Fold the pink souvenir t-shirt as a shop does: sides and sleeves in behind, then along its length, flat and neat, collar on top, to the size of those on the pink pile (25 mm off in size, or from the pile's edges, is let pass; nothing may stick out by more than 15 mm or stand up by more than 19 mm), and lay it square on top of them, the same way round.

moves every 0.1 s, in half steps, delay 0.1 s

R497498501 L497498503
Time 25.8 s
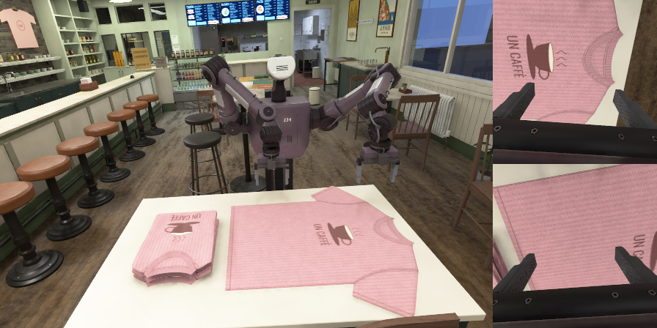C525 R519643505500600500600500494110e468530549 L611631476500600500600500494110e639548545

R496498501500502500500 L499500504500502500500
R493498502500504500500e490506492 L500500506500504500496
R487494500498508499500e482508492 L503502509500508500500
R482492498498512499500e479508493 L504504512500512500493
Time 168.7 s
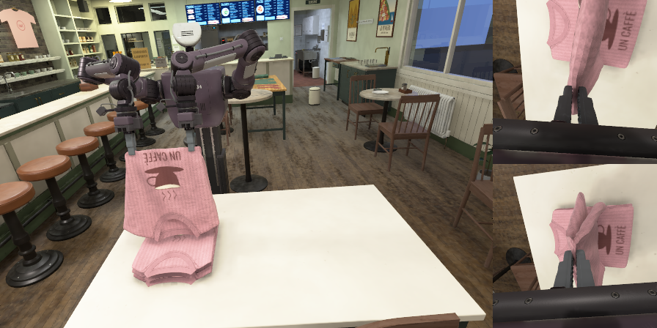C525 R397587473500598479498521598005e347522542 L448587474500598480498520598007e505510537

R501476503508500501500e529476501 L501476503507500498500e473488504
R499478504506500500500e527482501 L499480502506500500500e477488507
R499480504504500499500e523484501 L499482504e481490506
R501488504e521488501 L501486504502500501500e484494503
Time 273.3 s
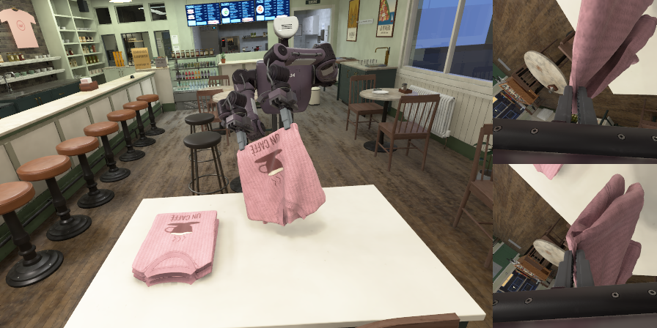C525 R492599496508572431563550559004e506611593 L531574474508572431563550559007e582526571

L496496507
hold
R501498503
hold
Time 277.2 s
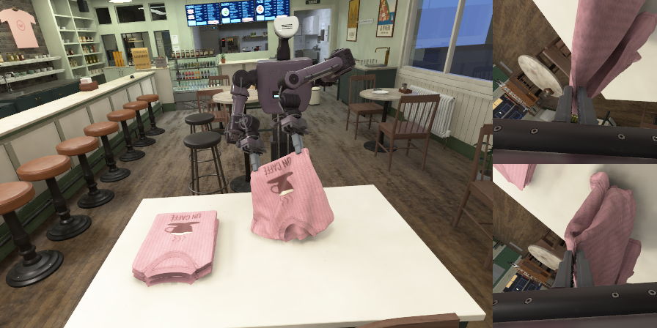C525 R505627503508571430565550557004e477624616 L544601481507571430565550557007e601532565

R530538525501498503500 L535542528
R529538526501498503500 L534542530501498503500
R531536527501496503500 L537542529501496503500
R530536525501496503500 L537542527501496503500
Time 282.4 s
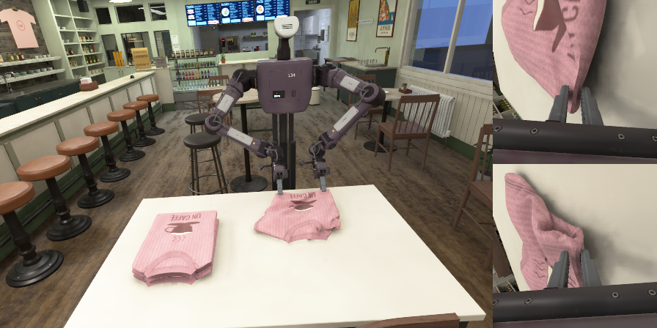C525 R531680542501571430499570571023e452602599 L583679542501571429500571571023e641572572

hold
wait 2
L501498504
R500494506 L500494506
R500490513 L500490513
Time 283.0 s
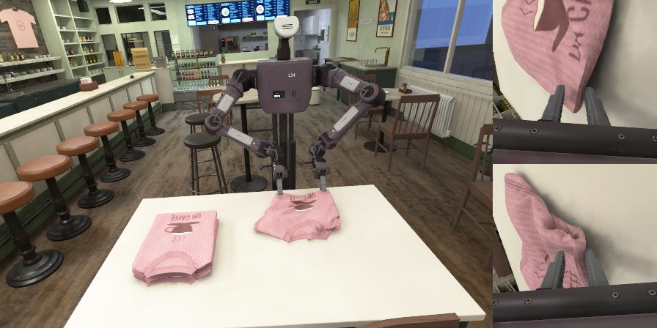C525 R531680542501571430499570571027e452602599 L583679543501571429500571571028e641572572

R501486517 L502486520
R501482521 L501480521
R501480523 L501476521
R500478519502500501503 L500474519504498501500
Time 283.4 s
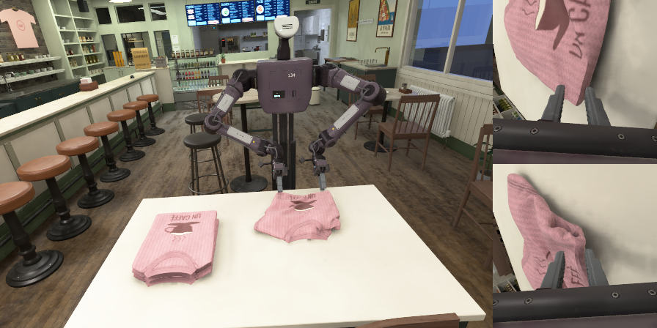C525 R531677545501571430499570571027e451600598 L584676546501571429499571571028e642570572

R498474512508496501503 L496472511511492504500
R496474507512494502504 L494472506516490503503
R487474506514494502500 L497470501516490501500
R482472504515494501506e476522561 L497470497516490503505e528560556
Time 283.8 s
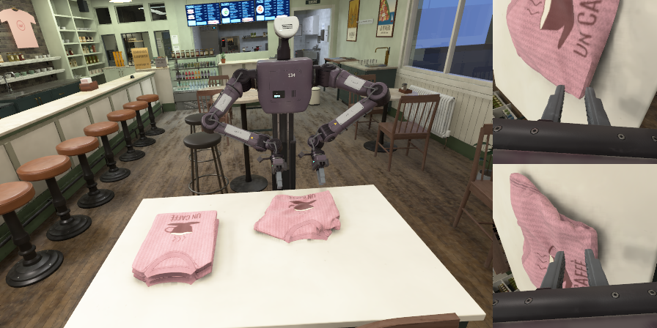C525 R531672547502575433497567575027e447601603 L583671548503576435495565576028e652575581

R474472502515492501500e483524564 L494470494514488502500e496560530
R468474500516492501500e498534563 L490468491516488501500e472558508
R464476501516492501500e512540559 L490470491516488501500e459544489
R464476501516492503500e527544551 L487472494516488503500e454516468
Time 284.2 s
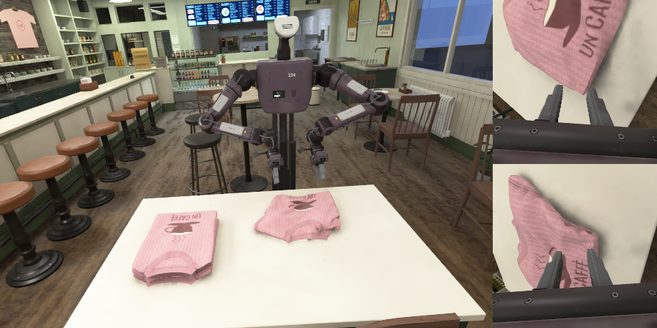C525 R526666548505582443492557582033e443606617 L582664547506583445487555582033e654588589

R464476501516494503505e540546538 L483472494516488503505e454462436
R462476500516494503500e556548523 L485472493516488501500e454428424
R458478501518492502500e546530490 L487474489518486502500e457428438
R461478502516488501500e495474439 L485478493518484502500e464442456
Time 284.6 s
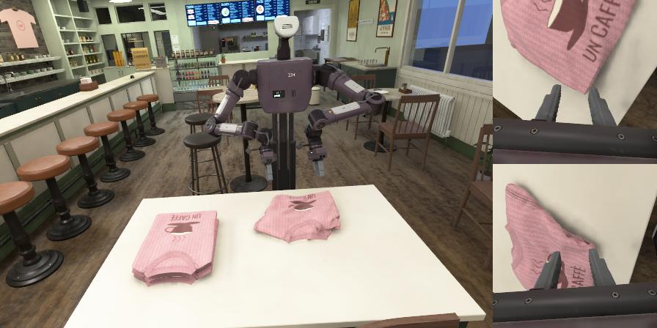C525 R518661548506588453487547587038e451616626 L579659546509590456478544587038e645582578

R462480500515488505500e443422412 L484480492516484503500e469456467
R459484503515490507500e438412425 L481482494513484504500e474466477
R459482503515486507500e453424451 L479482493511482506500e475470479
R461480504513482506503e461432466 L477480492510478508503e473472480
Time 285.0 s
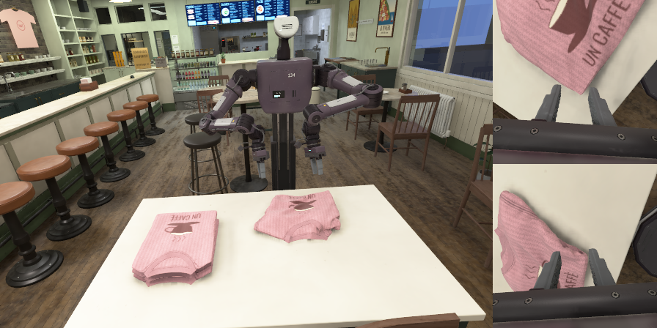C525 R509657548507593465478536591038e444604613 L575655543511595469466533588038e638572571

R458480505513482506500e466436474 L473480493510476508500e472472482
R458482505513482506500e473442480 L471482492510478508500e470470482
R459484503513482506500e475446486 L470484490510478508500e470470484
R457484503513482506504e479448487 L468484489510476508500e467472485
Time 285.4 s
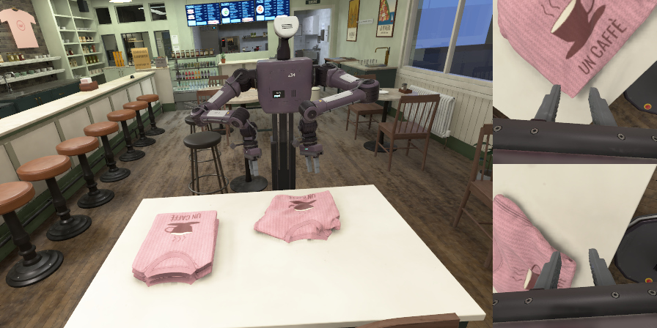C525 R500653549507597475465526590038e436590608 L569651541510597479450524583041e632565567

R456484505513482506500e483450488 L466486489508476509500e465472484
R458486505513482506500e484454491 L463486490508478509500e464474488
R458488505511482506500e488456492 L463488490510478508500e461476489
R460488506511484506500e489460494 L462488487510478508503e461478489
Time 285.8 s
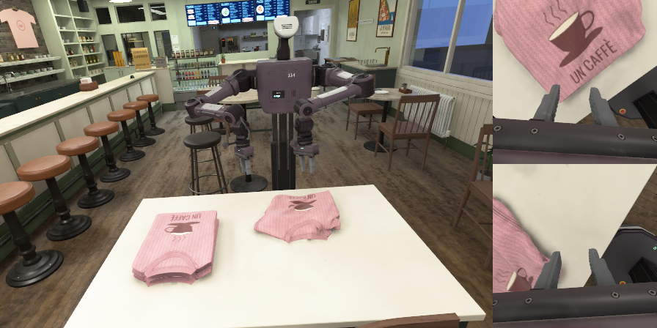C525 R490651550505599485451515586041e431579606 L562648539507599487435514574041e625559564

R462490506511484506500e494464492 L464492488508480507500e463478492
R465494505511486506500e497468491 L467492491506482506500e464480494
R469496505509488505500e499474491 L471494492506484506500e470488496
R475494505508490503503e500480494 L475496494506488506500e473492498
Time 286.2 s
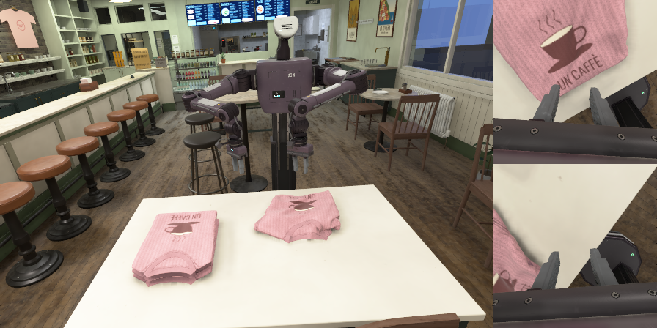C525 R481649550502600494441506580042e429571605 L553646536504600495423506564041e617554562

R482496504506492502500e500486494 L480498496505490504500e475494494
R486498504503492503500e503488492 L484498497503492503500e480494498
R491498503503494503500e503492492 L490498499501494503500e484494499
R493496502 L494498498501496503500e485492499
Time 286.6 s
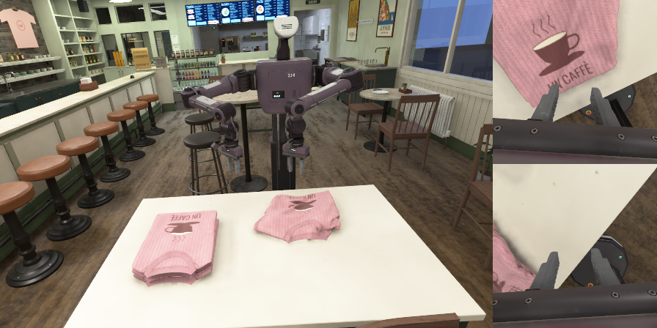C525 R477649551501600499435501576045e428567605 L548646534501600499418501557044e612552561

hold
R501498503
hold
hold
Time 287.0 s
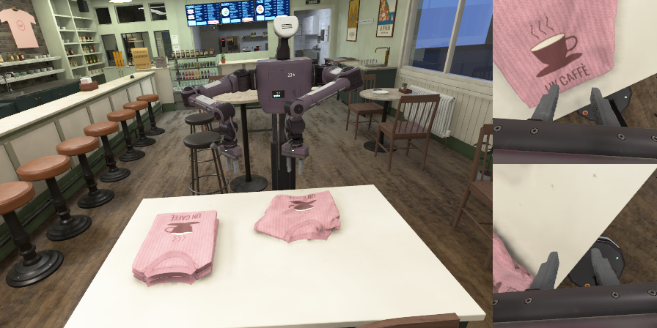C525 R475648551500600500435500576045e428566605 L547646533500600500417500556044e611551561

hold
hold
R504498501 L503498503
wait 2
R503498503
B502500500
B508501500
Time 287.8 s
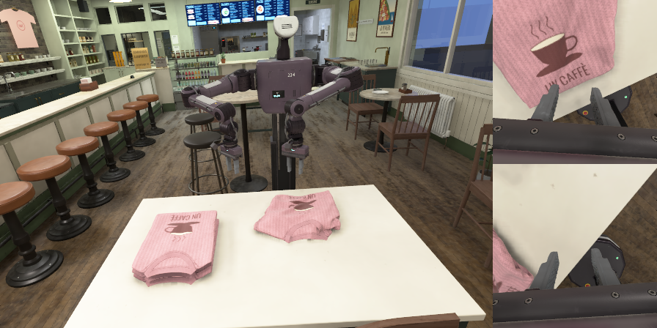C525 R476648551500600500435500576045e428566605 L547646534500600500417500556044e611551561

B516503500
B523504500
B530505500
B536506500
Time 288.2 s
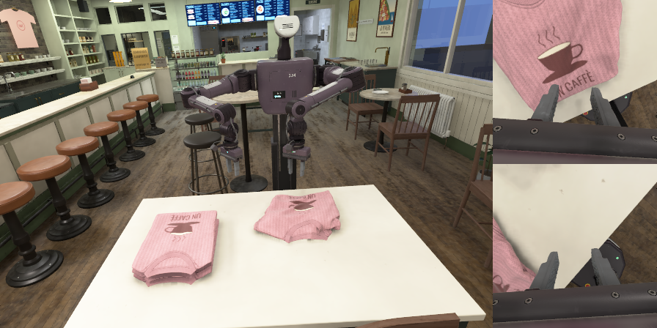C525 R477648543500600500435500576045e429566598 L548646526500600500417500556044e612551555

B540506500
B543507500
B545507500
L503498503 B545507500
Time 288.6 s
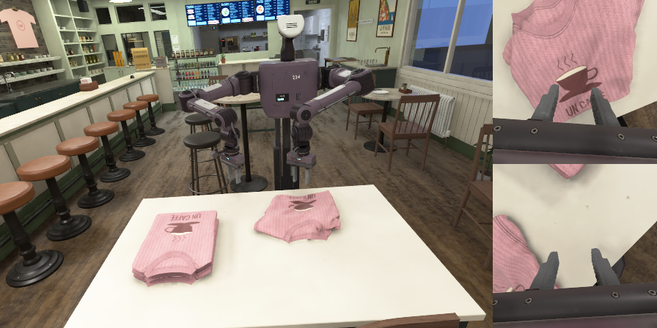C525 R478648525500600500435500576045e431566581 L550646508500600500417500556044e614551538

B544507501
B541507501
B537506500
B533505500
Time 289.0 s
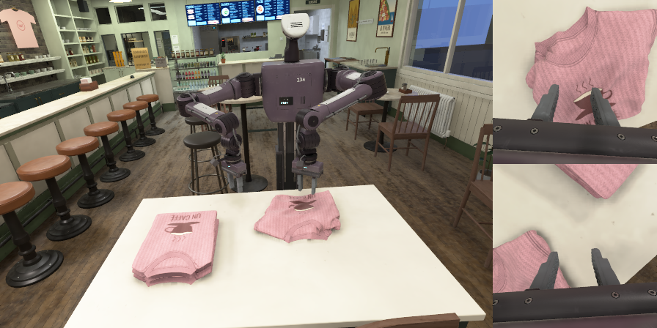C525 R481649505500600500434500576045e433566562 L552646488500600500417500556044e616551518

B527504500
B520503500
B512502500
hold
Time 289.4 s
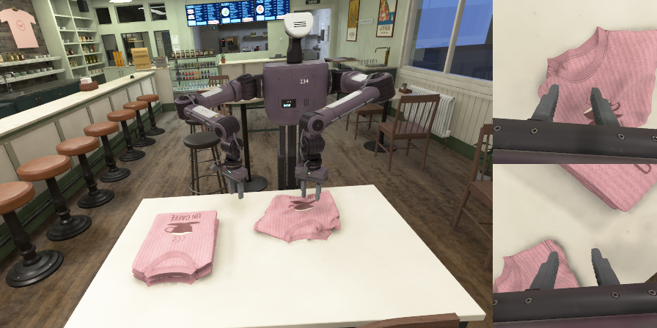C525 R482649494500600500434500576045e434566549 L553646477500600500417500556044e617551506

hold
hold
hold
hold
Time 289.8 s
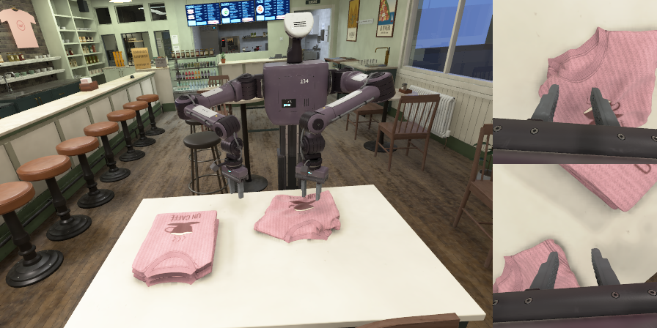C525 R482648495500600499435501576045e434566549 L553645478500600499417500556044e618550505

hold
hold
hold
hold
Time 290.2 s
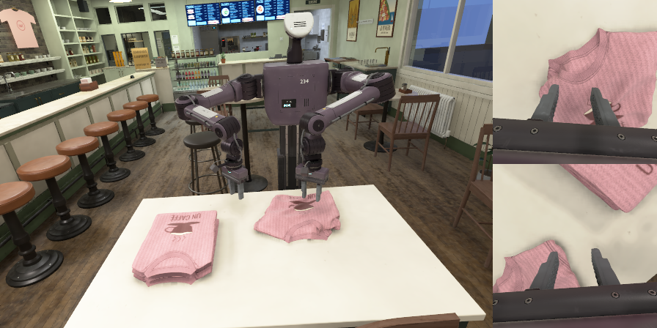C525 R482649494500600500434500576045e434566548 L553646477500600500417500556044e617551505

hold
B500499500
B500492500
B500480500
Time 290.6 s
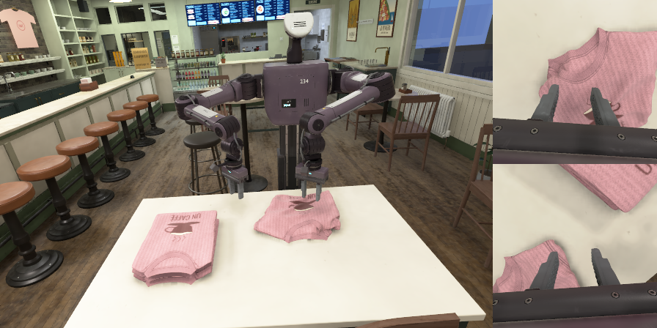C525 R482648494500600500434500576045e434566548 L553646477500600500417500556044e617551505

B500467500
B500459500
B500455500
B500458500
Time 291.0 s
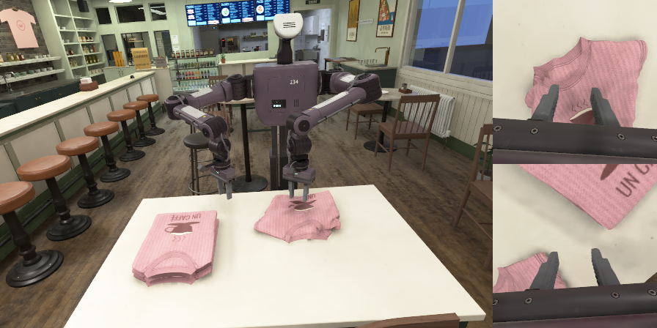C525 R467648495500600500434500575045e422566549 L538646478500600500417500556044e604551506

B500466500
B500479500
B500492500
hold
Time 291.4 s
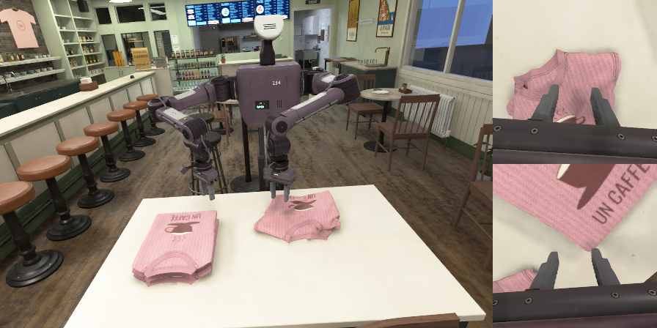C525 R452649496501600500435501576045e406566549 L524646479500600500417500556044e590551506

hold
hold
hold
hold
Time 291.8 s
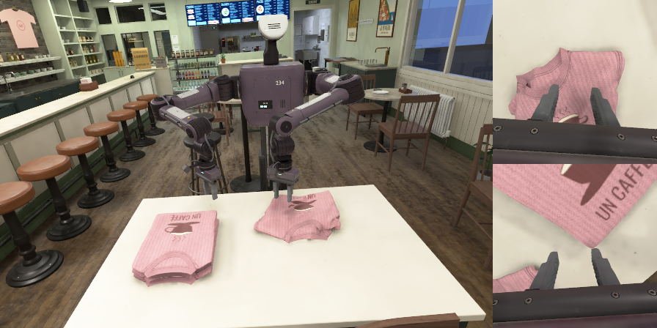C525 R455648496500600500434500575045e407566549 L527646478499600500417500556044e590551506

hold
hold
hold
hold
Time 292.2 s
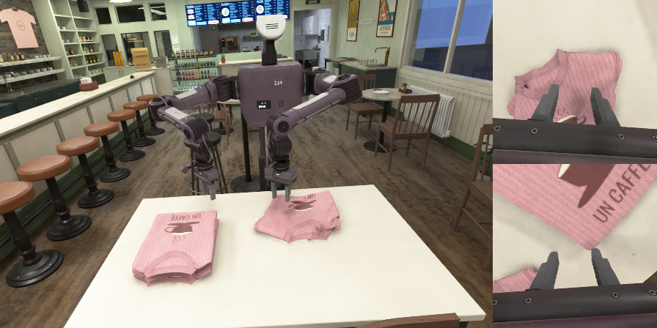C525 R454648496500600500435500576045e406566550 L525646479500600500417500556044e589551506

R499498504 L499498504500502500500
R494498504500498500500e498492499 L496500505500506500500e488490498
R489496507500496500500e497486503 L494502506500510500500e485486501
R485494508500494500500e494486506 L492502510500514500500e485488499
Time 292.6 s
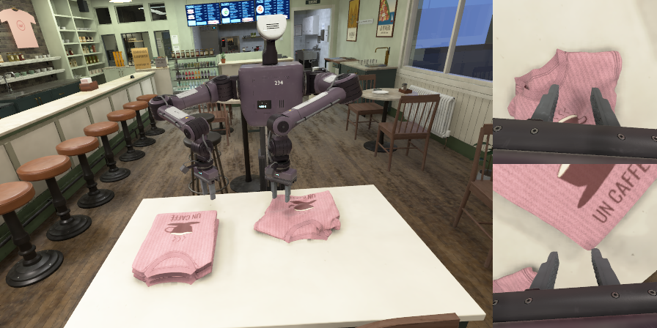C525 R453648496500600500434500575045e406565550 L525646479500600500419500558044e589550506

R482492511500494500500e492484510 L490504511500518500500e485494499
R477492511500492500500e492482512 L488506511500520500500
R475492513500492500500e491480514 L485510514500524500500
R475492513500492500500e491478514 L482512515500528500500
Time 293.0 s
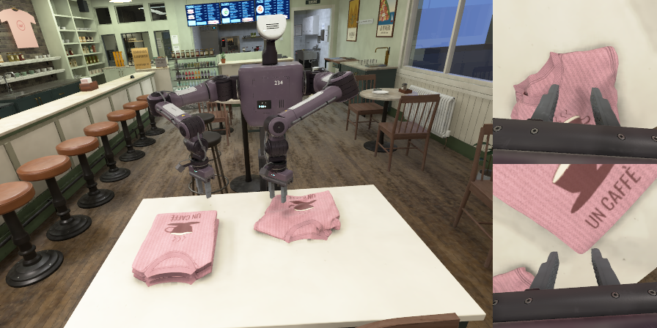C525 R448647498500600500430500571045e404561553 L522647481500600500428500569044e585548506

R473492512499490502500e491478516 L480514515500530500500
R475492513500490500500e493486515 L480516515500532500500
R475492513500492500500e492490516 L480516515500532500500
R473492512500492500500 L480518515499530502500e479514499
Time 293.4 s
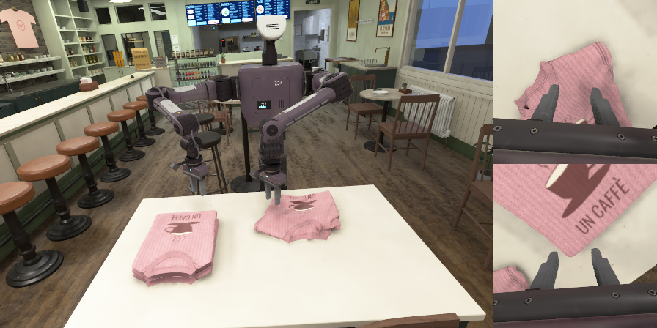C525 R442646500500600500425500566045e401557558 L517651484500600500446500584044e581549506

R475492513500490500500 L480520515499530502500e477516501
R475492513499490502500 L480520515500530500500e472514501
R475492513499492502500 L479520514500532500500
R475492511500492500500 L481520513500530500500
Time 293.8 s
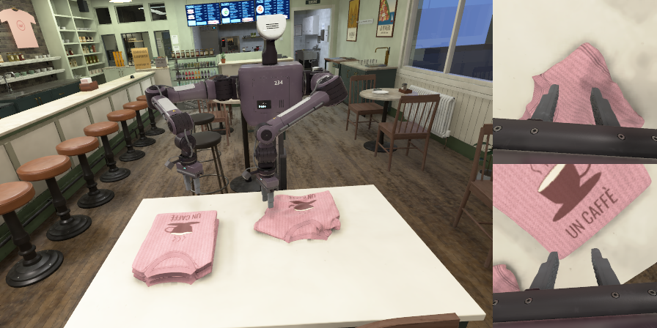C525 R436645503500600500420500560045e399556563 L512656486500600500467500594044e576551506

R480494510500492500500 L479522512500530500500
R484494510500494500500 L479526514499530502500
R489494507500496500500 L481530513499530502500
R496496505 L479532512500532500500
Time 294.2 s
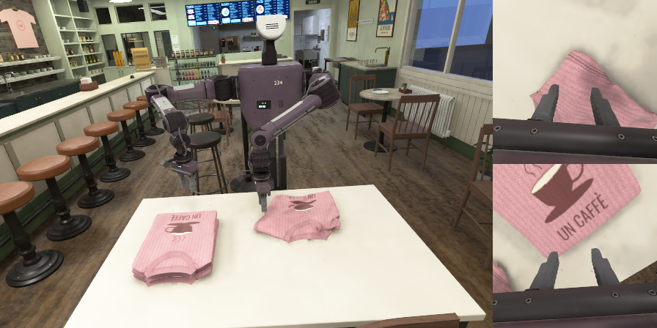C525 R431643504500600500417500556045e398556567 L507661489500600500490500600044e570553507

R499498502 L482534511498530499500
L484538510497528501500
L487542506500524500500e473536510
L490542505500518500500e478544510
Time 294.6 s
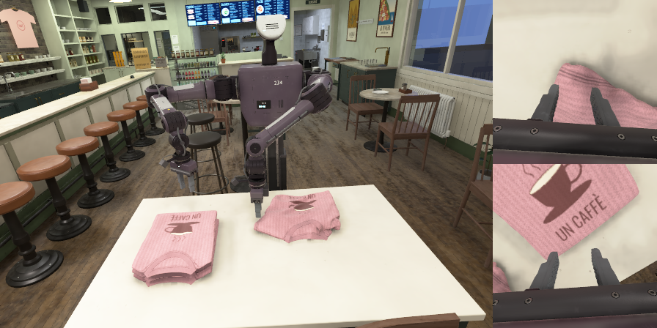C525 R430643505500600500417500556045e398556568 L503670490500600500513500599044e563557509

L494540506500514500500e484546510
L496536505500510500500e492546510
L499526504499506502500e494536506
L501518503499504502500e496524505
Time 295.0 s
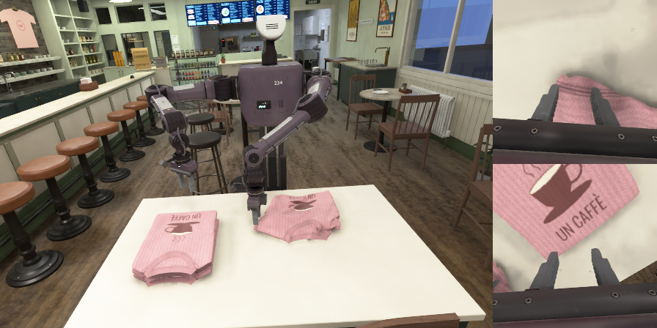C525 R430643504500600500417500556045e398556568 L501679491500600500522500597044e560567510

L502508501
hold
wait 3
L501500503
L501510504
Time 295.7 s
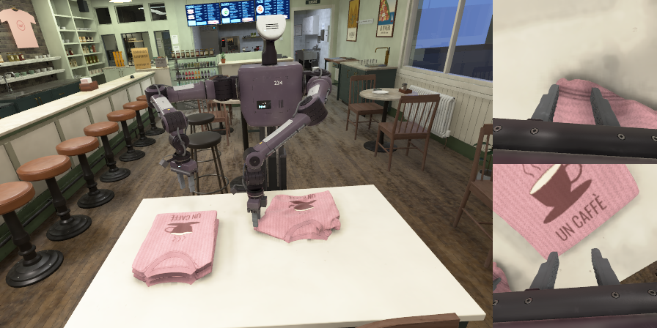C525 R430643505500600500417500556045e398556568 L500680491500600500524500597044e560569511

L498520506
L499520504
L498514506
L501502504
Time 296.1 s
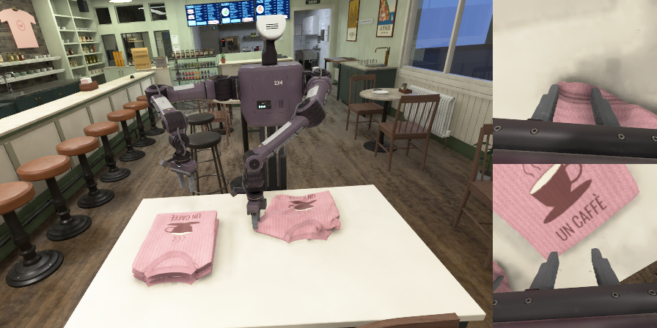C525 R430643504500600500417500556045e398556568 L500684492500600500524500597044e558572512

hold
L504498501
L502502501
L501504503
